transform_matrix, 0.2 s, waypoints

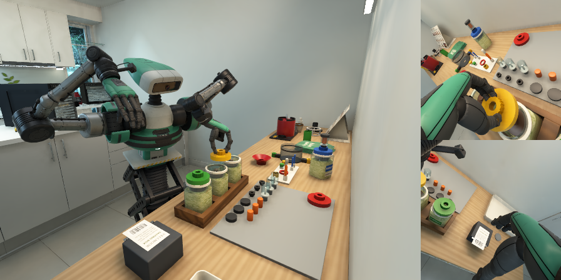R 424 -241 366, 0 -1 -100, 96 27 0, 96, tips 15 -12 123, 21 106 124, 4 106 125, -13 107 122, -28 104 102. L 482 91 215, 1 0 -100, -25 -97 -1, 30, tips 15 -24 124, 24 -68 125, 6 -69 125, -10 -43 56, -22 -42 51. Base. Camera 1115 -442 491, -77 58 -27, 61 79 -1
right matrix: -0.268 0.963 0.003 0.424 0.963 0.268 -0.010 -0.241 -0.011 0.000 -1.000 0.366; gripper: 0.096; thumb: 0.015 -0.012 0.123; index: 0.021 0.106 0.124; middle: 0.004 0.106 0.125; ring: -0.013 0.107 0.122; little: -0.028 0.104 0.102
left matrix: 0.967 -0.254 0.012 0.482 -0.254 -0.967 0.003 0.091 0.010 -0.006 -1.000 0.215; gripper: 0.030; thumb: 0.015 -0.024 0.124; index: 0.024 -0.068 0.125; middle: 0.006 -0.069 0.125; ring: -0.010 -0.043 0.056; little: -0.022 -0.042 0.051
base: 0.000 0.000 0.000

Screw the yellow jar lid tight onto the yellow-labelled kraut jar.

right matrix: -0.268 0.963 0.003 0.424 0.963 0.268 -0.010 -0.240 -0.011 0.000 -1.000 0.366
left matrix: 0.977 -0.212 0.006 0.474 -0.212 -0.977 -0.002 0.074 0.006 0.001 -1.000 0.212; gripper: 0.015; thumb: 0.017 -0.046 0.117; index: 0.022 -0.056 0.122; middle: 0.006 -0.058 0.121; ring: -0.011 -0.043 0.056; little: -0.021 -0.041 0.051
